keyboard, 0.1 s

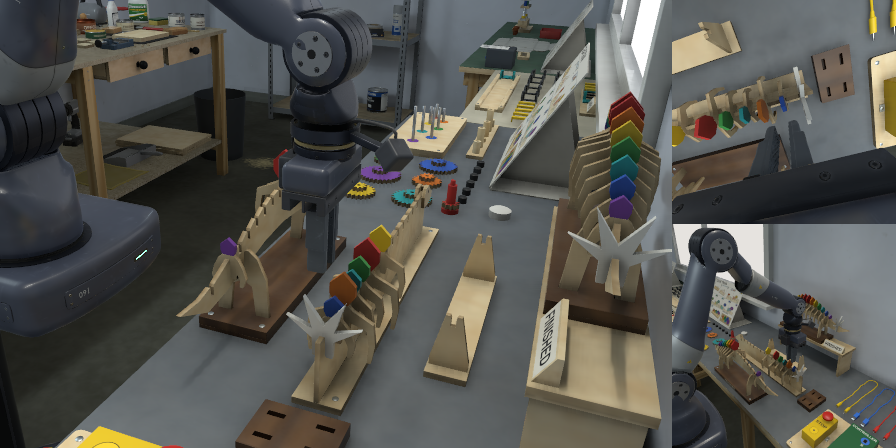R -4 325 624, 0 100 0, -34 0 -94, 15. Base. Camera 491, 2 42 91, 100 -4 0

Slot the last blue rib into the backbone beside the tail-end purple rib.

> d3 f5 s2
